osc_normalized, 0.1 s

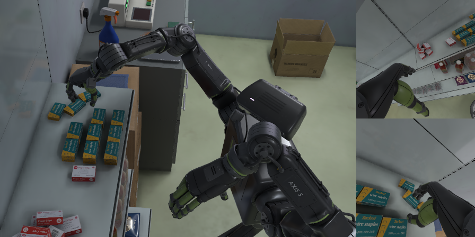R 555 -255 1307, 0 1 -100, 84 -55 0, 47, tips 15 16 124, 24 78 126, 6 78 126, -10 41 64, -22 40 58. L 328 275 1469, 0 0 -100, -100 0 0, 96, tips 15 12 123, 21 -106 124, 4 -106 125, -13 -107 122, -28 -104 102. Base. Camera 559 797 2302, -21 -67 -72, -97 22 8

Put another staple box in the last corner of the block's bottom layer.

[0.043, -0.044, -0.036, 0.004, 0.011, -0.086, 0.02, 0.000, 0.000, 0.000, 0.000, 0.000, 0.000, 0.000, 0.000, 0.000, 0.000, 0.000, 0.000, 0.000, -0.003, 0.009, 0.000, 0.000, 0.000, 0.000, 0.000, 0.000, -1.00, 0.000, 0.000, 0.000, 0.000, 0.000, 0.000, 0.000, 0.000, 0.000, 0.000, 0.000, 0.000, 0.000, 0.000, 0.000, 0.000, 0.000, 0.000]
